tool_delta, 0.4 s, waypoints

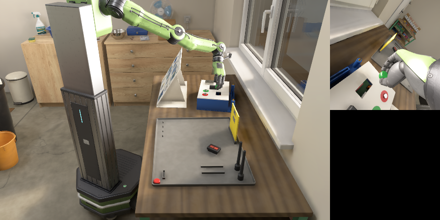R 303 669 1463, -13 99 -2, 5 -1 -100, 21, tips 15 28 124, 23 63 125, 6 64 125, -10 43 56. Base. Camera 825, -1 49 87, 100 2 0

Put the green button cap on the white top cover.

R465429504508498530484t499514496i499494498m500492496r500500500 B500500500
